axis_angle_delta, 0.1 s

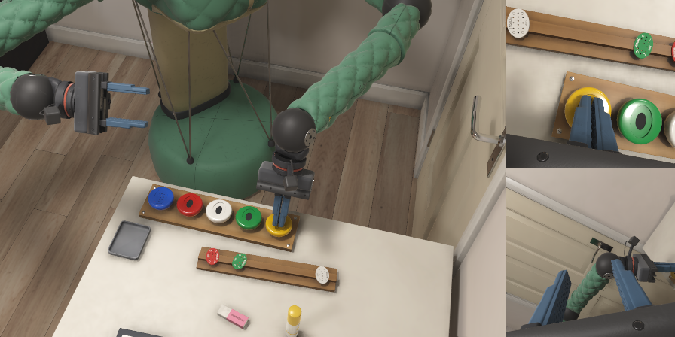R 637 -531 332, 71 70 5, 47 -42 -78, 50. L 836 -350 52, 28 -34 -90, -77 -64 0, 2. Camera 1370 -811 1101, -51 37 -78, 58 81 1

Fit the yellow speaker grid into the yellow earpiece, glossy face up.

right position: 0.0 0.0 0.0
left position: 0.0 0.0 -0.4; gripper: 0.6
